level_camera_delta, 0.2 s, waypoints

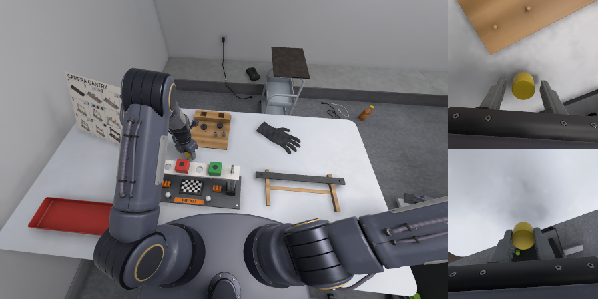R 648 693 126, 1 100 0, 38 -1 92, 32. L -175 753 447, 0 100 0, 79 0 -61, 54. Base. Head 0 58. Camera 788, 0 85 53, 100 0 0

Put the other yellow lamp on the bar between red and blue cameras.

R500500500500500500488 L500500500500500500466 B500500500 E500499
